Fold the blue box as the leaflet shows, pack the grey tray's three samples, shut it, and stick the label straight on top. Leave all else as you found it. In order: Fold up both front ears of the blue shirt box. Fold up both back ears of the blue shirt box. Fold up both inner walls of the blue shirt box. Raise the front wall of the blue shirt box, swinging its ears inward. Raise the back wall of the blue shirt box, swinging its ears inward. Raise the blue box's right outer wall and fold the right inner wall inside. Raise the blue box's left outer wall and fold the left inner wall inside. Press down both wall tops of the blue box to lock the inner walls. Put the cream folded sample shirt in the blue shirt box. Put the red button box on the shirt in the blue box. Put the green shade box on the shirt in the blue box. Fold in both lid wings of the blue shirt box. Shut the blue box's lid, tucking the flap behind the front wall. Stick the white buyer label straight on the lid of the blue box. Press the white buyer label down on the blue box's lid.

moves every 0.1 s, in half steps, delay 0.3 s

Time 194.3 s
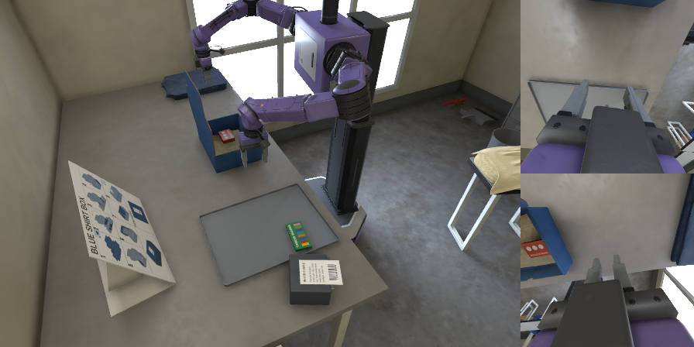C541 R430674620500600500461500592024e486604681 L491690478499600500596501529066e564609445

L584532341498504498500
L588546346498504498500
L589556350
L590564355
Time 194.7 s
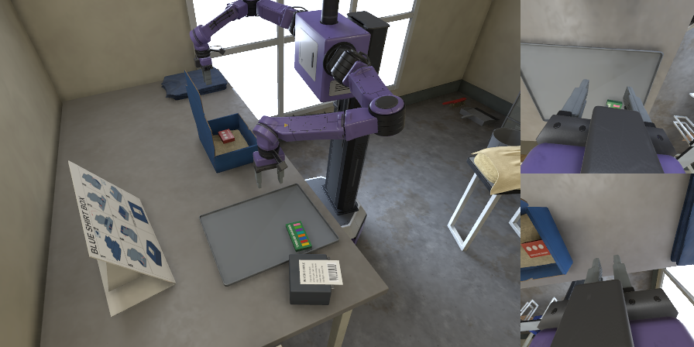C541 R431674620500600500461500592024e486604681 L504692452500600500597500526066e586622446

L587564364498502500500
L564548403
L537526447
hold
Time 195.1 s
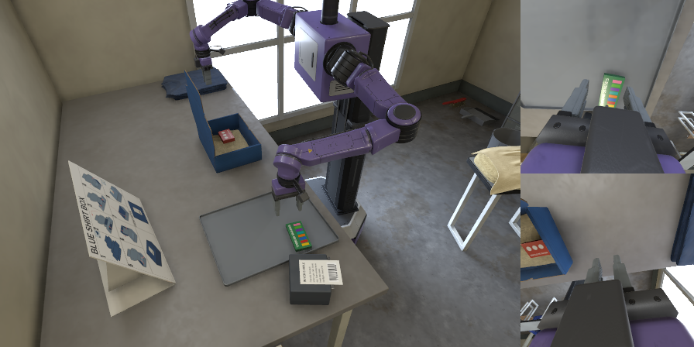C541 R431674620500600500461500592024e486604681 L518702428500600500597500525066e597629450

hold
hold
L503536494
L503566492500500498500
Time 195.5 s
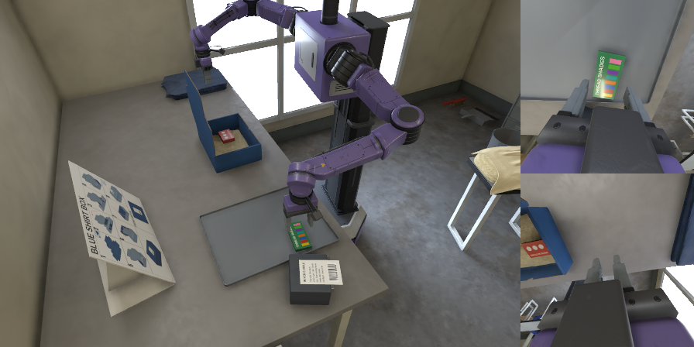C541 R430674620500600500461500592024e486604681 L523705421500600500597500524066e599631451

L505580493
L503562494
L502536498
hold
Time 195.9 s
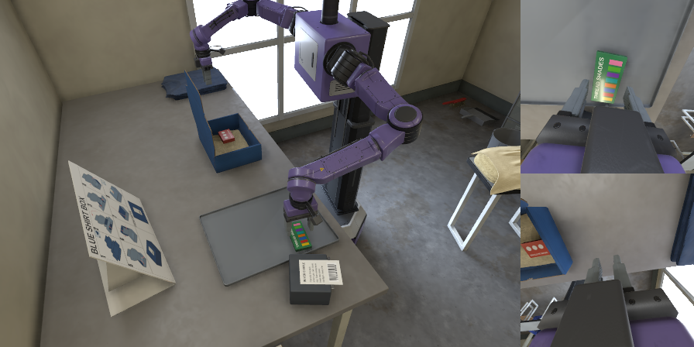C541 R431674620500600500461500592024e486604681 L523713421501600500597499524066e596629449

L500504500
hold
hold
L500500500500500500495
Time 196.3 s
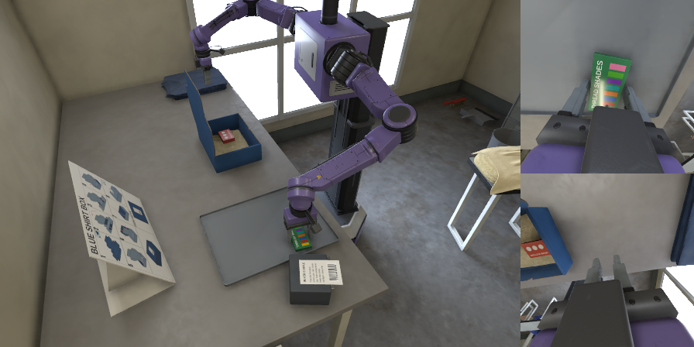C541 R431674620500600500461500592024e486604681 L523718420501600500597499524066e594628449

hold
L500498502500500500495
L500500500500500500495
L500500500500500500495
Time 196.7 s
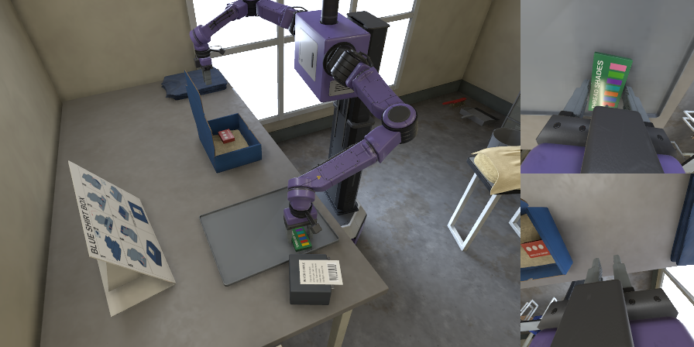C541 R430674620500600500461500592024e486604681 L523718420501600500597499524061e594628449

L500500500500500500495
hold
hold
L500498500500500500495
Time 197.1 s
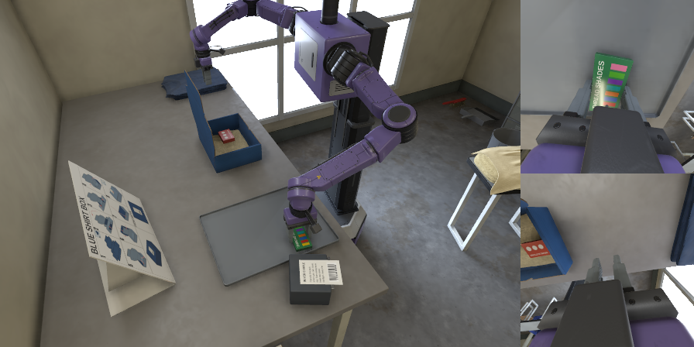C541 R431674620500600500461500592024e486604681 L523718420501600500597499524054e594628449

L500486500
L500470500
L500442502
L500422502500500500505
L500434500
hold
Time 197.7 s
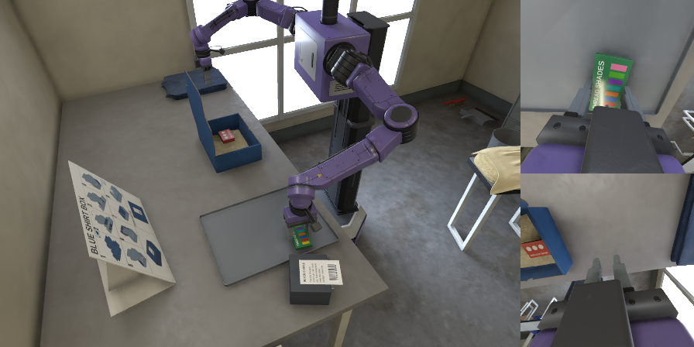C541 R430674620500600500461500592024e486604681 L523714420500600500597500524054e596629449

L500488498
L500498500
hold
hold
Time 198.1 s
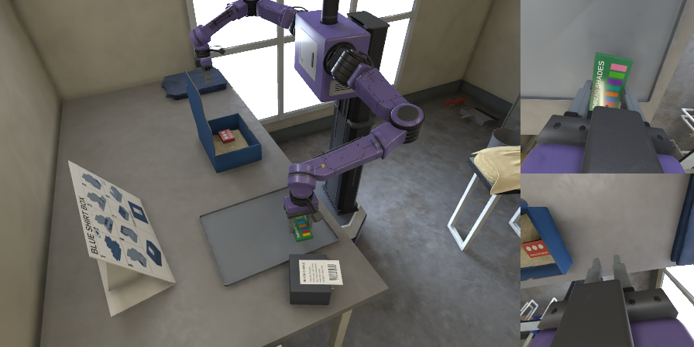C541 R431674620500600500461500592024e486604681 L523706420501600500597500524054e599630451

hold
hold
hold
L498500500
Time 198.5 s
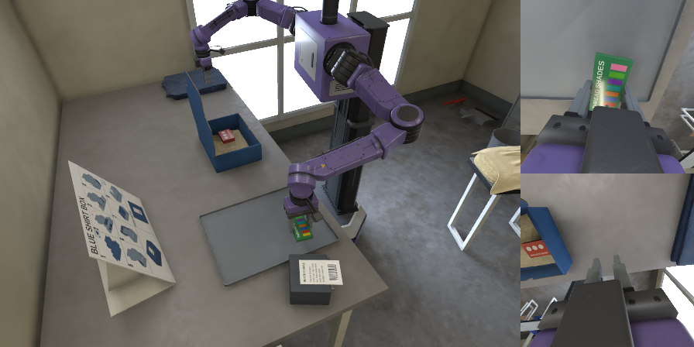C541 R430674620500600500461500592024e486604681 L523705420501600500597500524054e599630451

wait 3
L487458530500498500500
L470422562500496500500
L449414605500494500500
L434442633500494500500
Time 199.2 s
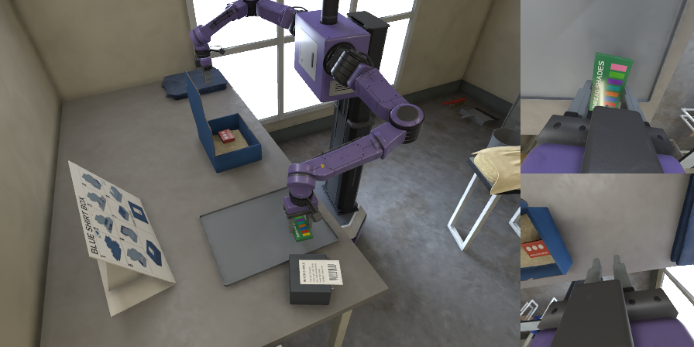C541 R430674620500600500461500592024e486604681 L523705420501600500597500524054e599630451

L422472654500494498500
L418488659500494500500
L417496661502494500500
L419498661502494500500
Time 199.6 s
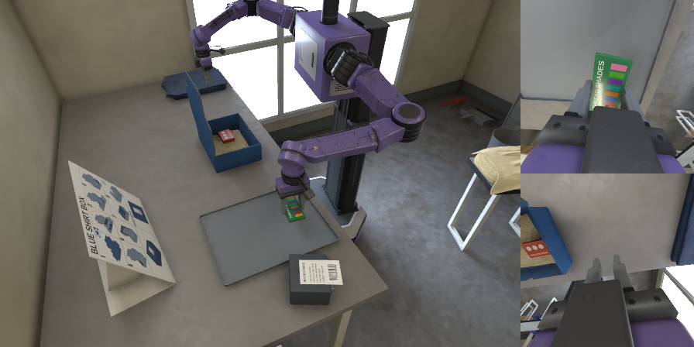C541 R431674620500600500461500592024e486604681 L514693437500600499596500528054e595626449

L419498661502494500500
L419500661502494500500
L419500661502494500500
L419500661502494500500
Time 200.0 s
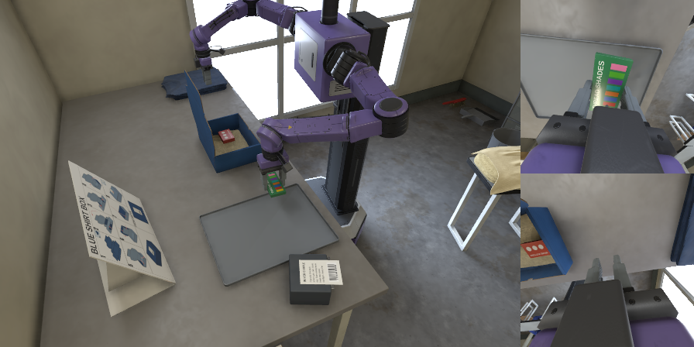C541 R431674620500600500461500592024e486604681 L500692464501600499595500531054e576616444

L419498661502494500500e331452558
L419500663502494500500
L419500663502494502500
L419502663e358486603
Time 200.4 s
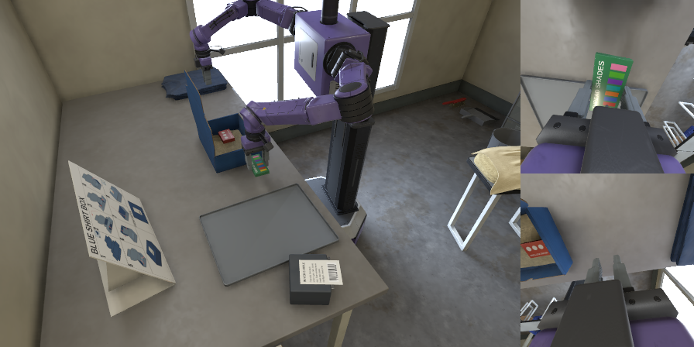C541 R430674620500600500461500592024e486604681 L487692490501600499594499534054e547604449

L421514659502496502500e371506611
L427536648
L445582617
L465618579e433572578
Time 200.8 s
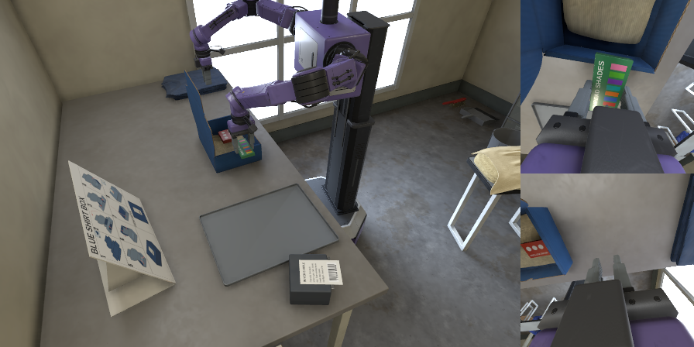C541 R430674620500600500461500592024e486604681 L473693516501600499593500537054e522601465

L483616540
L493584515
L498542502
hold
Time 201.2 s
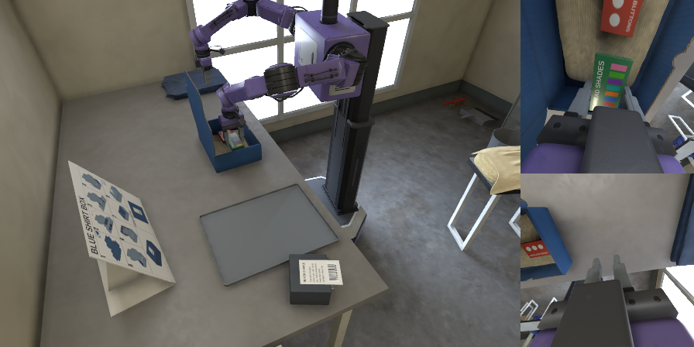C541 R430674620500600500461500592024e486604681 L464706535501600499592499538054e509611480

L502504500
hold
hold
R500500500500500500516 L502504500500500500512
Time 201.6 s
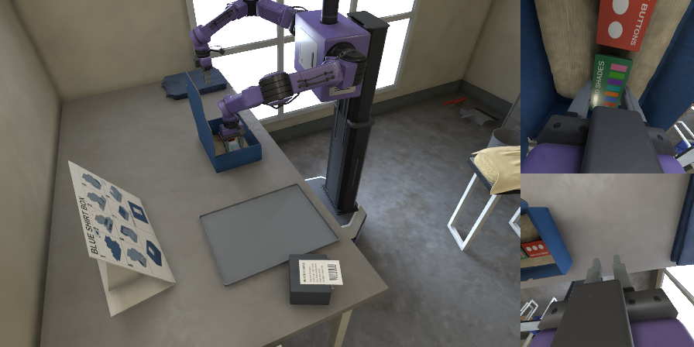C541 R431674620500600500461500592024e486604681 L463714536500600499592500538054e508614481

hold
hold
hold
L500498500
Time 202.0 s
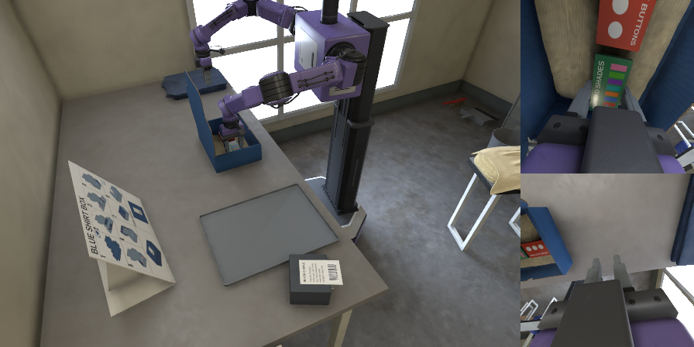C541 R430674620500600500461500592040e486604681 L464714536500600499592500538066e508614481

L500488500
L500472500
L500442500
L501412496504500501500e520452475
L508378477517498505500e554446432
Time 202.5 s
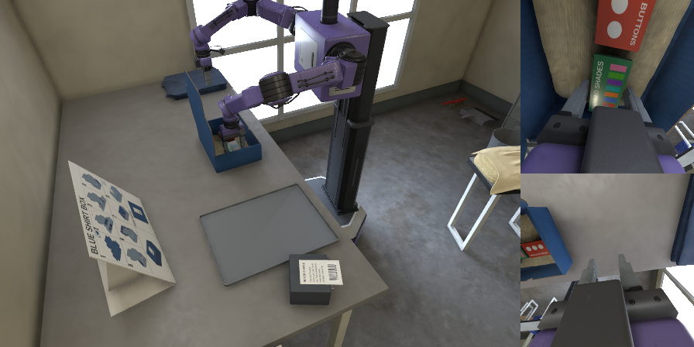C541 R430674620500600500461500592040e487604681 L464713536500600499592500538066e508613481

R499498496498494500500 L518360450533498511500e597456386
R490494472494460501500 L530364414544498515500e646476351
R483488445489424504500 L541380383550500518500e682504349
R474486425487394506500 L548398364550500518500e702532369
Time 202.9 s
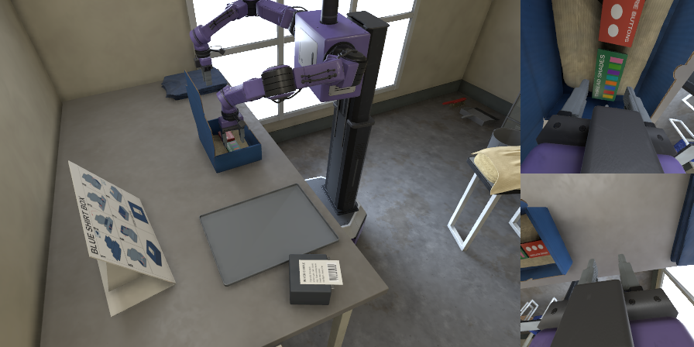C541 R430674621500600500461500592040e487604681 L464698535499600504592500539066e516604472

R466486422485384506500 L546408355550500518500
R453488426483382505500e462528447 L526412354550500518500
R442490430481382505500e460532437 L495418357548500518500
R432492434481382507500e458534424 L437434376542500517500
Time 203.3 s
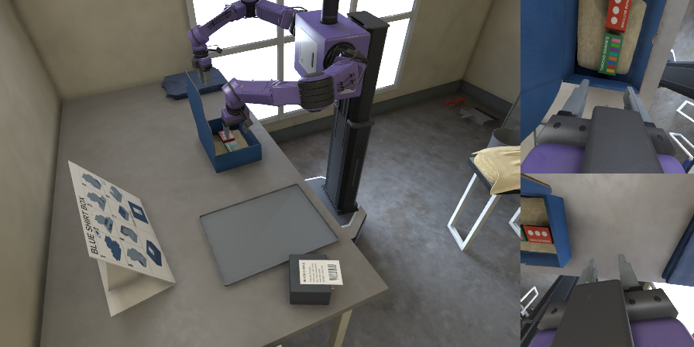C541 R427672612500600494427504568040e482606676 L471678516488594531592499539066e547607449

R428494430483384507500e458530408 L387460407536500514500
R448504408485400506500e460530396 L372514467525500508500
R475516391489422504500e465528393 L387560520515500505500
R500520403493452503500 L428574547
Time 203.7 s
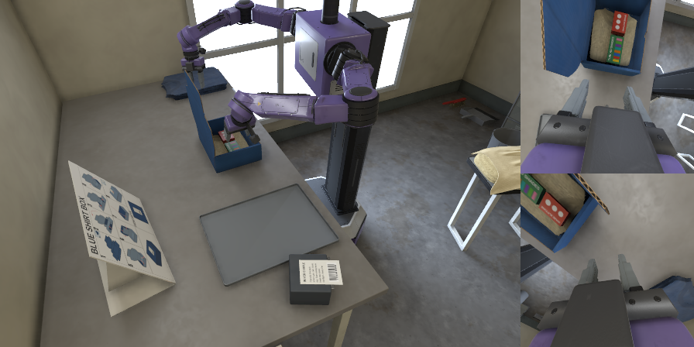C541 R418670600505599485400505505040e475611664 L469664493479581555592498538066e559611445

R511514435 L463558543502498502500
R511504471 L488530524
hold
R502500498
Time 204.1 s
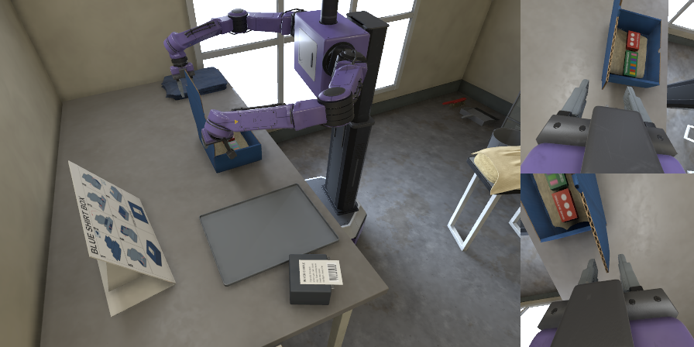C541 R413672584510598482407503462040e471615649 L451672495477575562593497537066e544613449

hold
hold
R500500500
hold
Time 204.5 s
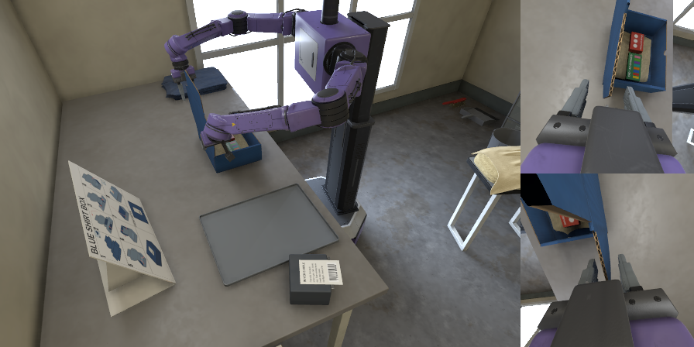C541 R415673581510598482408502461040e471615648 L450675497476575562592498538066e544614450

hold
R499500504 L502500500
hold
hold
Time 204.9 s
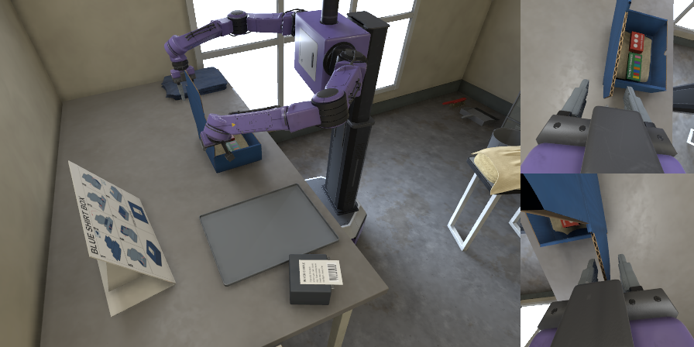C541 R415673581510598482408502461040e471615648 L450675497476575562592498539066e544614450

hold
R500500500500500500460 L500498500500500500460
R500500500 L500498500500500500460
L500498500500500500460
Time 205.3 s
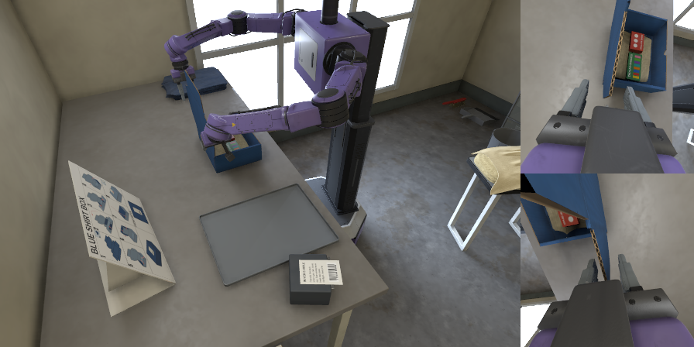C541 R414673582510598482408502461040e471615648 L450675497476575562592498539066e544614449

L500500500500500500474
hold
hold
R504500501500504500500 L502500502500496500500
